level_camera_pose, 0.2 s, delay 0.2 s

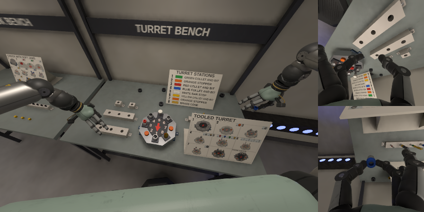R 573 483 395, 1 100 1, -99 1 13, 17, tips 0 -18 144, 23 79 145, 0 17 146, -23 80 144. L -363 555 359, 28 95 17, -55 2 83, 36, tips 0 27 145, 23 -102 129, 0 -26 146, -23 -103 129. Base. Head -5 50. Camera 754, 0 77 64, 100 0 0
R643621349501600501401501513017t500500500i500500500m500500500r500500500 L409639340528595517445502583036t500500500i500500500m500500500r500500500 B500500500 E500500

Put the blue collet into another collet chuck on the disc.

R617619351500600500401500514003t500527486i500501500m500459475 L409639340528595517445501583036
